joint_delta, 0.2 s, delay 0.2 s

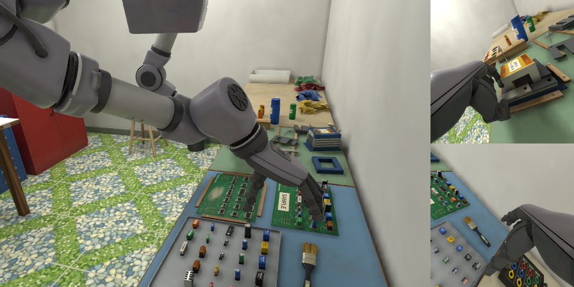R joints -66 53 136 -17 -39 66, 219 -351 1000, 0 0 -100, 100 0 0, 96, tips 15 -12 123, 26 105 124, 5 106 125, -16 106 122, -40 102 103. L joints -34 2 90 -58 -61 119, 189 412 821, 12 22 -97, -10 -97 -23, 14, tips 15 -26 108, 23 -67 109, 5 -43 74, -11 -40 65, -27 -38 59. Torso joints 618. Base. Camera 109 -785 1316, -1 92 -40, 100 1 -2

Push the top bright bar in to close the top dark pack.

R500500500500500500500t500500500 L493500521507492486499t500500500i500500500m500500500r500500501l500500500 B500500500
